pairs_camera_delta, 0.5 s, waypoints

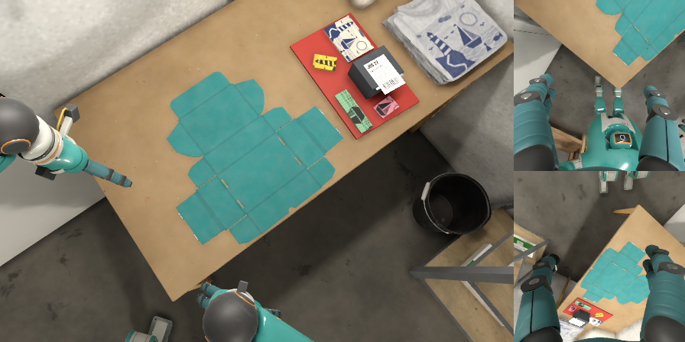R -33 253 710, 0 25 97, -96 -27 7, 126, tips 0 -75 146, 12 74 147, -12 74 147. L -320 1 703, 0 25 97, 96 27 -7, 126, tips 0 75 145, 12 -74 147, -12 -74 147. Base. Camera 1112, 0 -25 -97

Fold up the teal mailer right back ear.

R: position x=+0 y=+0 z=+0 rotation rx=+0.0 ry=+0.0 rz=+0.0 | L: position x=+0 y=+0 z=+0 rotation rx=+0.0 ry=-0.1 rz=+0.0 | base forward=+22 left=-87 turn_left=+6.5
